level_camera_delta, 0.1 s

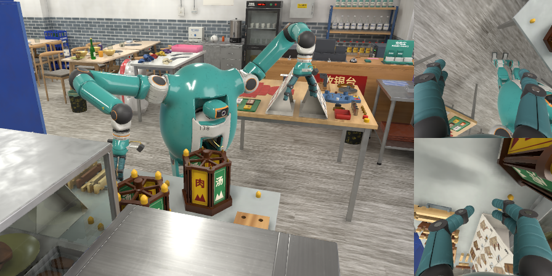R -320 592 1054, -13 99 0, 3 0 -100, 32, tips 0 -25 146, 12 24 147, -12 24 147. L 408 386 1386, 0 100 0, -92 0 -39, 126, tips 0 75 145, 12 -74 147, -12 -74 147. Base. Camera 756, 0 39 92, 100 0 0

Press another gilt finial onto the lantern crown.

R463527477499502503501t500500500i500500500m500500500 L500500500 B500500500
